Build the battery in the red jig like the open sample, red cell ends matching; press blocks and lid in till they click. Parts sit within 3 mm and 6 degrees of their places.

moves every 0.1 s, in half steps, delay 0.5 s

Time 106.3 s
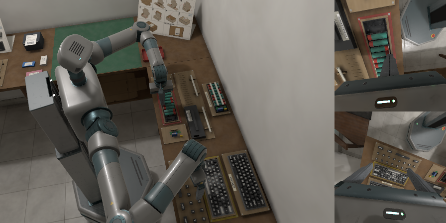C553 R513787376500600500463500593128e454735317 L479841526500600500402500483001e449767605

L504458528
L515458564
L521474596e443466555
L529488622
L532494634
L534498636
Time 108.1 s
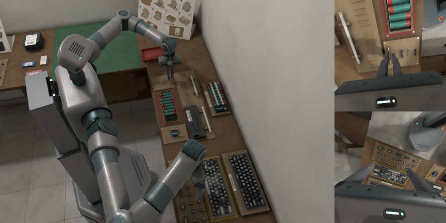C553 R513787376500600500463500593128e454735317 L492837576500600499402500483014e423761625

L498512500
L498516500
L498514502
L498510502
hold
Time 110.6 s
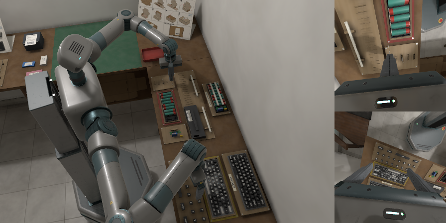C553 R513787376500600500463500593128e454735317 L494834567500600501402500483000e429759621

L508500370502500500500
L507510394
L505520422
L501520456
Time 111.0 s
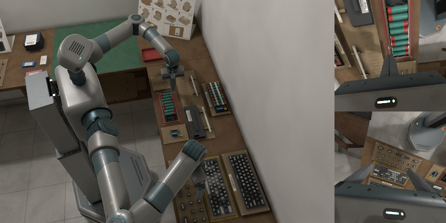C553 R513787376500600500463500593128e454735317 L496833545499600503402500483000e445760611

hold
hold
hold
hold
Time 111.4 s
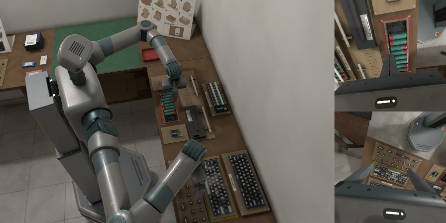C553 R513787376500600500463500593128e454735317 L498834524499600505402500483000e459760596

L498504500
L498512502502500500500
L498516502
L498516500
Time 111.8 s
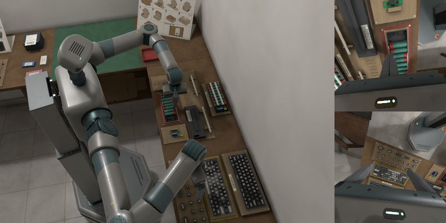C553 R513787377500600500463500593128e454735317 L498837519499600504402500482000e462762592

L498512498
hold
L498506498494500498500
L498504500490500498500
L498504502490500498500
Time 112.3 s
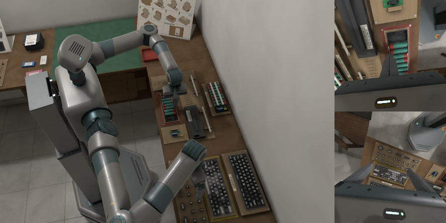C553 R513787376500600500463500593128e454735317 L498838518499600505402500483000e462763592

L496502502
hold
hold
hold
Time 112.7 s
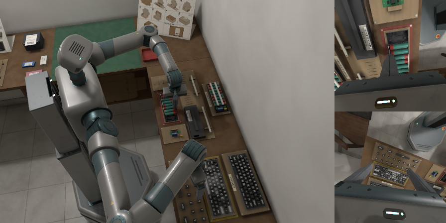C553 R513787376500600500463500593128e454735317 L498840518499600505402500483000e462764591

L498498502
hold
hold
L498498502500500500514
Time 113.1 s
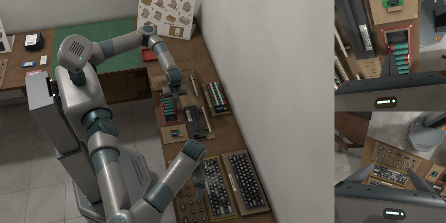C553 R513787376500600500463500593128e454735317 L498841518500600500402500483000e460766594

hold
hold
hold
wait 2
L494476508
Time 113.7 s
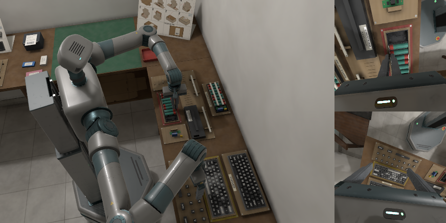C553 R513787376500600500463500593128e454735317 L498841518500600500402500483014e460766594

L490456522
L479456556
L469472588
L461488612
L457494623
L455498627
L455500627500500500500
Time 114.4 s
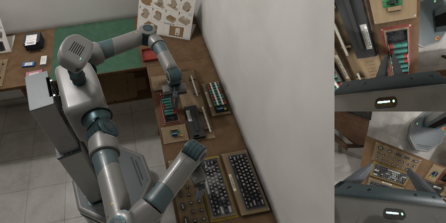C553 R513787376500600500463500593128e454735317 L498838519500600500402500483014e459764595

L455500627e395486577
L455500627
L455498625
L457500621
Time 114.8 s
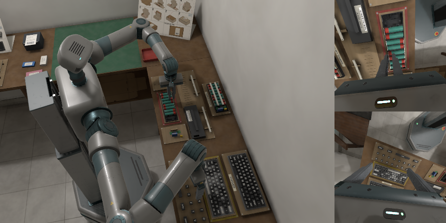C553 R513787377500600500463500593128e454735317 L492835535500600500402500483014e448762607

L465510598
L473522572
L484524542
L492518522
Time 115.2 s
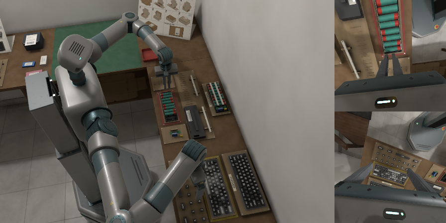C553 R513787376500600500463500593128e454735317 L486835555500600500401500483014e431760620

L496510508
hold
hold
hold
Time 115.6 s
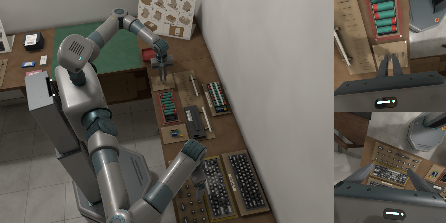C553 R513787376500600500463500593128e454735317 L480836572500600500401500483014e416760628

L498506500
L498512500
L498514500
L498514500
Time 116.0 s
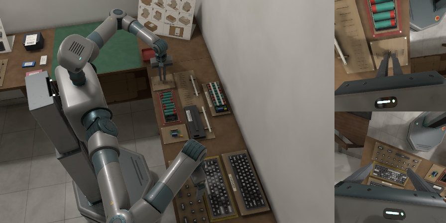C553 R513787376500600500463500593128e454735317 L479839575500600500402500483014e414761629

hold
L498506500
hold
hold
